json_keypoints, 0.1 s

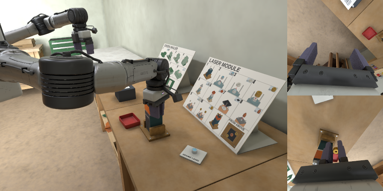R 372 -595 147, 0 0 -100, -100 1 0, 17. L 441 -81 330, 0 0 -100, 0 -100 0, 94. Base. Camera -128 -963 495, 69 60 -40, 63 -77 -6
{"right": {"points": [371.5, -595.1, 267.0, 390.3, -594.9, 147.1, 353.4, -594.5, 147.0]}, "left": {"points": [441.2, -80.5, 450.4, 441.2, -137.5, 330.4, 441.2, -23.5, 330.4]}, "base": [0.0, 0.0, 0.000]}

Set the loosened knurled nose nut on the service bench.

{"right": {"points": [349.5, -599.3, 224.3, 364.0, -604.0, 104.3, 335.6, -594.1, 104.2]}, "left": {"points": [441.2, -80.4, 450.4, 441.3, -137.4, 330.4, 441.2, -23.4, 330.4]}, "base": [0.0, 0.1, 0.000]}
